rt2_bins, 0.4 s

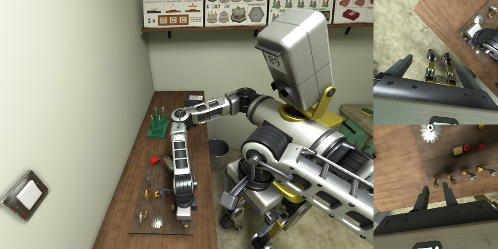R 462 -30 101, 0 1 -100, -50 -86 -1, 34. L 379 140 378, 0 0 -100, 0 -100 0, 110. Base. Camera 596 275 809, -36 -71 -61, -88 47 -3

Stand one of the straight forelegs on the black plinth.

0 128 129 110 128 128 128 187 128 128 128 128 128 128 0 128 128 128
